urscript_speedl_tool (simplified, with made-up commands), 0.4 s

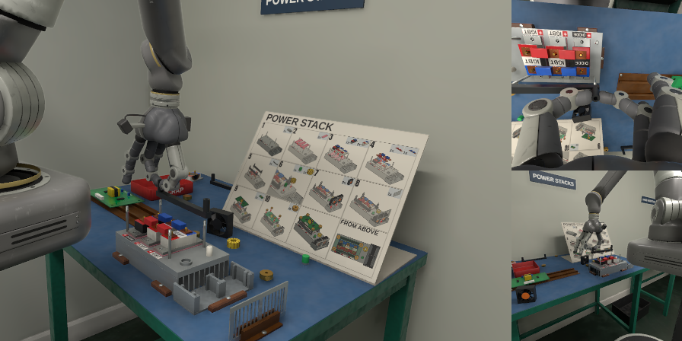R -193 256 860, -5 100 3, -70 -6 71, 7, tips 0 -18 157, 30 95 176, 0 12 159, -30 95 176. Base. Camera 391, 1 24 97, 100 -6 0

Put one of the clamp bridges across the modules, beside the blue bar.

speedl(in_tool([0.000, 0.000, 0.027, -0.01, 0.00, 0.01]), a=5)
rq_move(255)
set_thumb([0.000, 0.000, 0.000])
set_index([0.000, 0.000, 0.000])
set_middle([0.000, 0.000, 0.000])
set_ring([0.000, 0.000, 0.000])
set_base([0.000, 0.000, 0.000])
